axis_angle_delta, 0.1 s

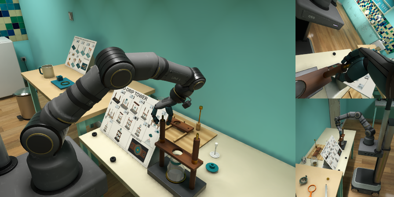R 464 -55 257, 0 1 -100, -51 86 0, 30, tips 13 18 105, 18 61 105, 3 60 105. Base. Camera -52 -550 708, 60 67 -44, 74 -67 -1

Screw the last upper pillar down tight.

position: 0.0 0.0 0.0; rotation: -0.43 0.41 -0.81 0.2; gripper: 2.3; thumb: 0.0 0.6 -0.1; index: 0.0 -0.4 0.0; middle: 0.0 -0.5 0.0
base: 0.0 0.0 0.0
